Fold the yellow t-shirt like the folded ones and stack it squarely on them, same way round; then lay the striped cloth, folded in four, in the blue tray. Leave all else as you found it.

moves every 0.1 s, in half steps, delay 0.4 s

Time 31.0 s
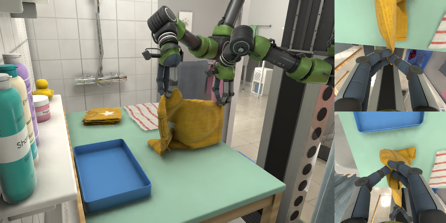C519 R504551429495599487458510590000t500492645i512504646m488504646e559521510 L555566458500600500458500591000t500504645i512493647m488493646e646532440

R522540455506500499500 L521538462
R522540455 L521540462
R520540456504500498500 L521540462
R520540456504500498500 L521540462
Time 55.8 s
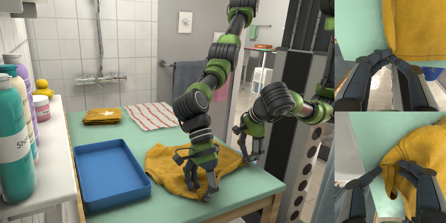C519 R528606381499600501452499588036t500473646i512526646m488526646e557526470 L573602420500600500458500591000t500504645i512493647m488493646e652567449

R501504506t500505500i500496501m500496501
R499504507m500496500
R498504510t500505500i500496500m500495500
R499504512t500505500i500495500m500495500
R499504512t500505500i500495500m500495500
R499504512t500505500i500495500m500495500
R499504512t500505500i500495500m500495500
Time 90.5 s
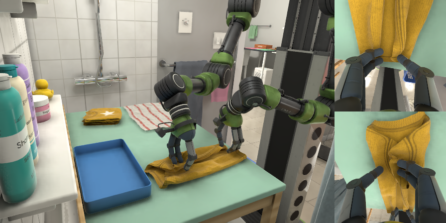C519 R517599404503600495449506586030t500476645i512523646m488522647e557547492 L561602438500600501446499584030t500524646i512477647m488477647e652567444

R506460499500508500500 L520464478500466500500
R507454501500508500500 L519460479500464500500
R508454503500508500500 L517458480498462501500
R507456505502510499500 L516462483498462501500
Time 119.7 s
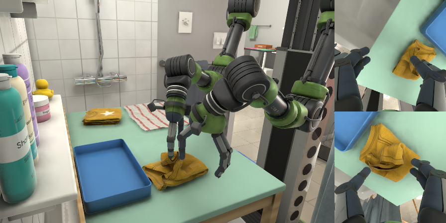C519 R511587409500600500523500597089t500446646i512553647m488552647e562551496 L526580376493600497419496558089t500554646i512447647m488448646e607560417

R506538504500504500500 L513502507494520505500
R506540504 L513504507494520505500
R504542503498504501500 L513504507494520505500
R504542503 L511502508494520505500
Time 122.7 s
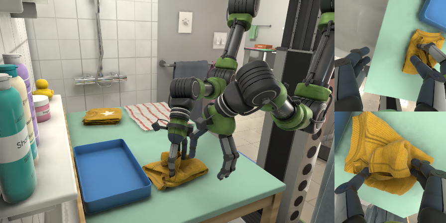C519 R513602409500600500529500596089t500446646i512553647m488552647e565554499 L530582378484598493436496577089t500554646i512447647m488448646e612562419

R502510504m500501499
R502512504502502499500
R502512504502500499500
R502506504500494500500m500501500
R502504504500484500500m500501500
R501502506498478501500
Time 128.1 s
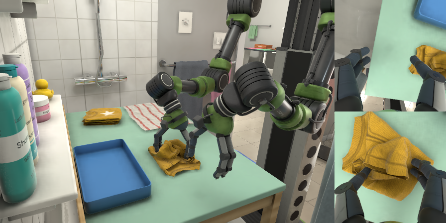C519 R510604431494599488409500542090t500447645i512554647m488553647e558555507 L529583381481598491443496582089t500554646i512447647m488448646e612563420

R500434504493512504500 L493500522495516503500
R500440504493512504500 L492500524495516503500
R499450507494514501500 L491500527495516503500
R495462512497522499500 L489502530495518503500
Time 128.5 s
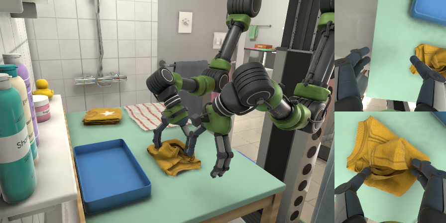C519 R510598431492599485411499545090t500446645i512553646m488554647e559556508 L528583382479597490450498586089t500554646i512447647m488448646e612563421

R490474516499530498500 L485502537497522504500
R482482527503536496500 L482504545499524503500
R475486539502538495500 L480504553499526503500
R468488552504540494500 L476504564499526503500
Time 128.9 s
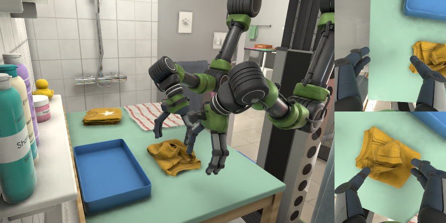C519 R510590432490598483414500552090t500446646i512553647m488553647e560557509 L527583386477597489457500591089t500554646i512447647m488448646e612563422

R460488563502540495500 L474506572499526503500
R457490569504540494500 L472506577500526504500
R452490574502540495500 L471508580500526504500
R451492576504540494500 L471508580500526504500
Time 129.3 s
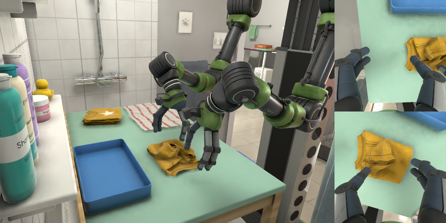C519 R506587437489598486426501568090t500446646i512553647m488553647e560558512 L524584393474596492470500595089t500554646i512447647m488448646e611563424

R451494576504540496500 L473508579499526503500
R452494574504542496500 L474510576499526503500
R454494568504542496500 L475510571499526503500
R458496559504542496500 L479512565501526502500
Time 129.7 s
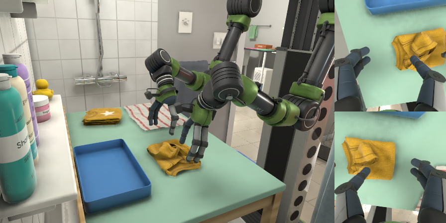C519 R499586448490599490443503582090t500446646i512553647m488553647e560559517 L519585405471596495483500599089t500554646i512447647m488448646e610563426

R465496549504540494500 L482512556501526502500
R471498540504540494500 L484512548502520499500
R476498532502540495500 L487516540500516496500
R479498529502540495500 L488518538500512491500
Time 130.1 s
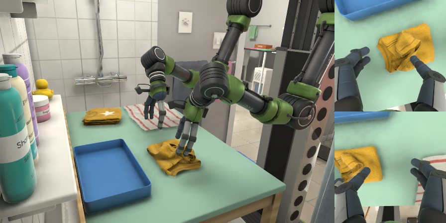C519 R491585459491599494462502593090t500446646i512553647m488553647e559560521 L515587417470595499497500600089t500554646i512447647m488448646e608563429

R481498525501540493500 L490522534499510489500
R482498522503540492500 L491524531499508489500
R482498518503540492500 L491528527499508489500
R485498514503540492500 L494530523499508489500
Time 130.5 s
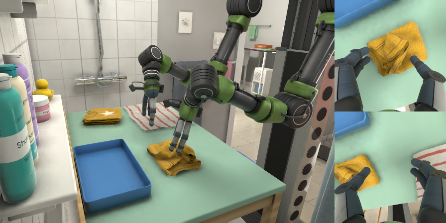C519 R487585464493600497483502599090t500446646i512553647m488553647e559560522 L512590424472596502507500600089t500554646i512447647m488448646e605562430

R488498511501538493500 L495530521499508489500
R493500508502528495500 L498522514
hold
R499498503500508500500
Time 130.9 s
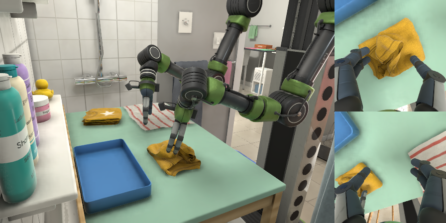C519 R484585467498600499505501600090t500446646i512553647m488553647e558560523 L511594428478597503512500599089t500554646i512447647m488448646e602561431

hold
hold
hold
hold
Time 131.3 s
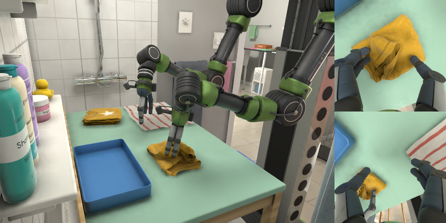C519 R483585468500600500517500599090t500446646i512553647m488553647e558560523 L510597430481598503514500599089t500554646i512447647m488448646e601560431

hold
R502500499
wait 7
R498498505500502500500t500503500i500496500m500497500 L503508501
R495498512500506500500t500511500i500488500m500488500 L500518500
R492498515500510500500t500512500i500488500 L500526500
R491498518500512500500t500512500i500488500m500488500 L500528500
R491498518500512500500t500512500i500488500m500488500 L503526501
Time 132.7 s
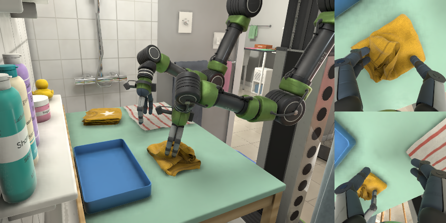C519 R483585468500600500518500598090t500446646i512553647m488553647e558560523 L511597430481598503514500599089t500554646i512447647m488448646e601560431

R491500518502512499500t500512500i500488500m500488500 L503524501
R492500515502510499500t500512500i500488500m500488500 L503518501
R491500513500510500500t500504500i500497500m500497500 L501514502
R493498513500510500500t500514497i500489498m500489498 L501508502499490498500
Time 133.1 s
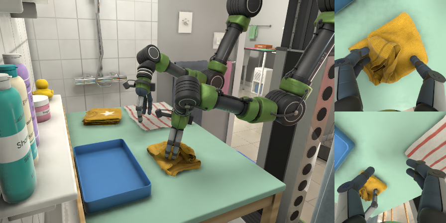C519 R481585470500600500522500597065t500458646i512540647m488541647e558560524 L510601430481598503514500599089t500554646i512447647m488448646e601561431

R493498513500512500500t500502500i500499500m500498500 L499504503500482496500
R493498513501512502500t500513497i500490498m500490498 L498500505500472496500
R492498511501512502500t500498501i500500501m500500501 L497500508502470495500
R492500511500510500500 L495500512502468495500
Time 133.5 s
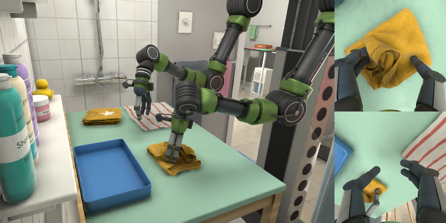C519 R480585473500600500528500596043t500470646i512529647m488531647e558560524 L510604430481598503514500599090t500554646i512447647m488447646e602561431

R492500511500510500500i500503501m500502501 L494500514502468495500
R492500511500510500500 L493500517501468493500
R492500511500510500500 L492500520501468493500
R494500510500510500500t500499500 L492500520501466493500
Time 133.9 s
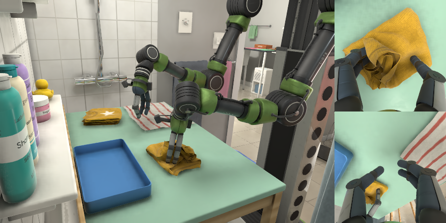C519 R478585474500600500534500594029t500478644i512523646m488524646e558560525 L510604431484599501501499600090t500554646i512447647m488447646e603561432

R493500508500510500500 L490500521502466495500
R493500508500510500500 L490500521502466495500t500500499
R495500507500512500500 L491500522502468495500
R494500505500512500500 L491500522502468495500
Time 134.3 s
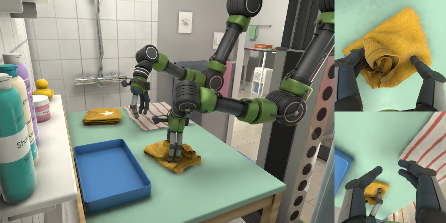C519 R477585476500600500539500592035t500474645i512526647m488525647e557560525 L509604433488599499483499599090t500554646i512447647m488447646e603561433

R496500504501510502500 L493500522500468496500
R496500504501510502500 L492500520500468496500
R496500502501510502500 L492500520502468495500t500500501
R498500501500510500500 L493500517502468495500
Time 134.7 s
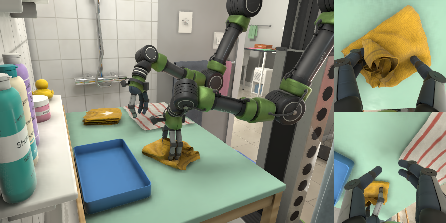C519 R476585477500600500544500590035t500473645i512526647m488525647e557560526 L507604436491600498466499594089t500554645i512447647m488447646e603561435

R499500498500508500500 L493500517503468496500t500501501
R500500500500506500500 L492500515501468497500
R500500500500506500500 L495500516502468499500
R500500500 L494500514502468499500
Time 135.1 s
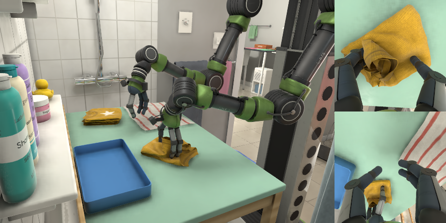C519 R475586478500600500549500587036t500473645i512526647m488525647e558560526 L506604439495600497450499587089t500554645i512447647m488447646e602561436

R499500498500506500500 L495500516502468499500
L493500517502468499500
R499500498500506500500 L492500515501466497500
R500500500500506500500 L494500514501466497500
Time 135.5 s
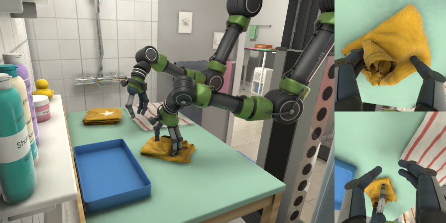C519 R474586478500600500552500585036t500473645i512526647m488525647e558560525 L504604442497600498436499577090t500554646i512447647m488447646e603562437

R500500500500506500500 L494500514502468499500
R500500500500506500500 L495500516502468499500
R502500499500506500500 L495500516502468499500
R502502499498506501500 L493500517502468499500
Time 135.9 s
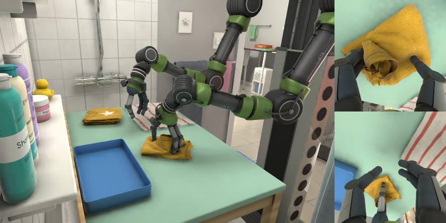C519 R474586477500600500555499584036t500473645i512526647m488525647e558560525 L503604444498600498424499565090t500554646i512447647m488447646e603562438

R502502499498506501500 L492500515502468499500
R500502500501506502500 L494500514502468499500t500501499
L494500514501468497500
R500500500500504500500
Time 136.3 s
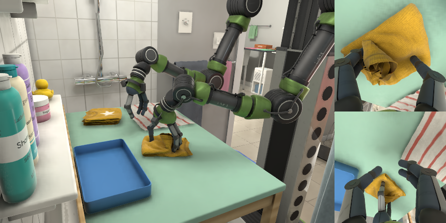C519 R474586477501600500557499582036t500473645i512526647m488525647e558560525 L502604447499600499414499550090t500554646i512447647m488447646e604562440

R502498499500502500500 L498498505500486500500
R502498499
hold
L503500501t500500501
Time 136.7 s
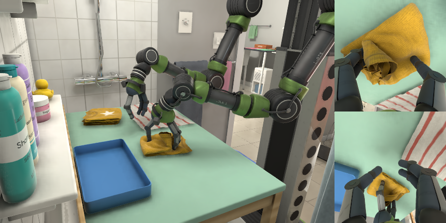C519 R474587477500600500560500580036t500473645i512526647m488525647e558561525 L501604449500600500406500535090t500554645i512447647m488447646e603562441

hold
hold
hold
L502478499t500497500i500503500m500504500
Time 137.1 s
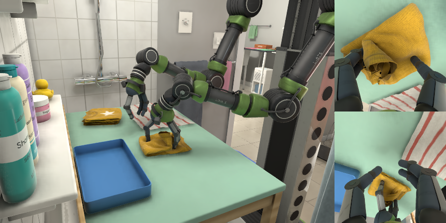C519 R474587477500600500560500580036t500473645i512526647m488525647e558561525 L501604449499600500405500531090t500555645i512447647m488447646e603562441

R502498499500502500500 L501458497499500498500t500489500i500511500m500512500
R503498496 L500440496t500489500i500512500m500513500
R505498493498502501500 L500436496t500489500i500512500m500513500
R507498492498502501500 L499444494t500488500i500512500m500512500
R508498489 L499454494t500488500i500512500m500512500
R507498487498504501500 L496466488502498499500t500488500i500512500m500512500
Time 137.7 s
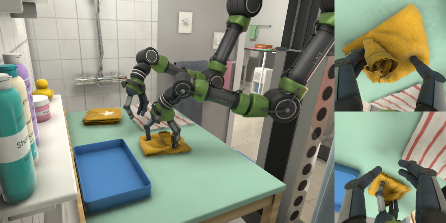C519 R474587477500600500560500580036t500473645i512526647m488525647e558561525 L501601449500600500405500531079t500549646i512453647m488453646e602561441

R510500484497504499500 L493476486504496500500t500494499i500504499m500504500
R512500478 L486484478504494500500t500481495i500514497m500514497
R513500473497502499500 L482488473504492500500t500498500i500501500m500501500
R516500465496504500500 L477490469503492501500t500488497i500510498m500510498
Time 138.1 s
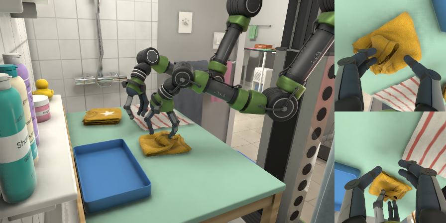C519 R474587476500600500561500579036t500473645i512526647m488525647e559561525 L500593448500600500405500531051t500535646i512466647m488467646e600560441

R517500462495504498500 L474490466503490501500t500505502i500498501m500497501
R519500459 L470490463503490501500i500499501m500498501
R519500459495502498500 L470492463504490500500
R519502459496502500500 L471492465505492502500
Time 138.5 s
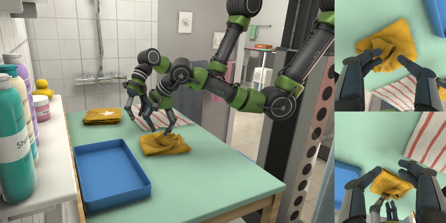C519 R476587472500600498563501578036t500473645i512526647m488525647e559561524 L498590445500600502404500528031t500523644i512475646m488476645e597559440

R519502461496504500500 L475494468505492502500
R518504464497504499500 L480494474504492503500
R516502469496504497500 L484496481504492503500
R513506473 L489500488503492501500
